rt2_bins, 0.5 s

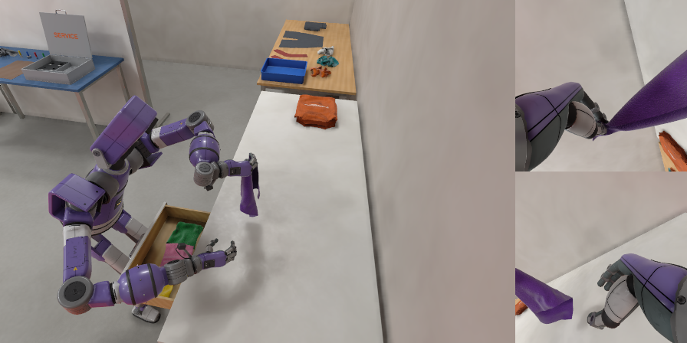R 572 -87 971, -2 94 -35, 100 3 0, 50, tips 15 14 124, 21 79 125, 4 80 125, -13 80 121. L 600 177 1186, 9 98 -17, -100 9 0, 0, tips 12 -44 124, 22 -49 125, 8 -55 128, -12 -47 122. Base. Camera 869 -733 1956, -19 73 -66, 96 27 2

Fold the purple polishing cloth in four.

0 121 141 128 130 128 117 148 128 133 128 128 124 128 128 126 128 128 124 128 129 128 127 128 128 134 255 128 128 128 128 128 128 128 128 128 128 128 128 128 128 128
